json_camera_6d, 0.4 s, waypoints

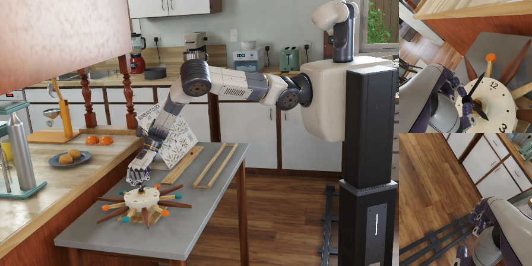R 671 -128 2147, 7 95 30, -28 -27 92, 27, tips 16 18 107, 16 76 107, 6 44 74, -10 41 66, -22 39 60. L -226 198 1663, 6 96 28, 70 -24 67, 5, tips 18 -33 106, 18 -60 108, 7 -45 63, -10 -42 56, -22 -42 51. Base. Camera 1593, -8 -95 -30
{"right": {"position": [0.671, -0.128, 2.147], "rotation": [-0.958, 0.151, -0.244, -0.278, -0.270, 0.922], "gripper": 0.027, "thumb": [0.016, 0.018, 0.107], "index": [0.016, 0.076, 0.107], "middle": [0.006, 0.044, 0.074], "ring": [-0.010, 0.041, 0.066], "little": [-0.022, 0.039, 0.060]}, "left": {"position": [-0.226, 0.198, 1.663], "rotation": [-0.707, -0.157, 0.689, 0.704, -0.242, 0.667], "gripper": 0.005, "thumb": [0.018, -0.033, 0.106], "index": [0.018, -0.060, 0.108], "middle": [0.007, -0.045, 0.063], "ring": [-0.010, -0.042, 0.056], "little": [-0.022, -0.042, 0.051]}, "base": [0.000, 0.000, 0.000]}

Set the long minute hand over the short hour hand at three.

{"right": {"position": [0.671, -0.128, 2.146], "rotation": [-0.958, 0.151, -0.244, -0.278, -0.270, 0.922], "gripper": 0.026, "thumb": [0.016, 0.018, 0.107], "index": [0.016, 0.076, 0.108], "middle": [0.006, 0.044, 0.074], "ring": [-0.010, 0.041, 0.066], "little": [-0.021, 0.039, 0.060]}, "left": {"position": [-0.224, 0.197, 1.663], "rotation": [-0.708, -0.174, 0.684, 0.703, -0.271, 0.658], "gripper": 0.000, "thumb": [0.019, -0.040, 0.102], "index": [0.020, -0.051, 0.103], "middle": [0.007, -0.044, 0.063], "ring": [-0.011, -0.042, 0.057], "little": [-0.021, -0.042, 0.051]}, "base": [0.000, 0.000, 0.000]}
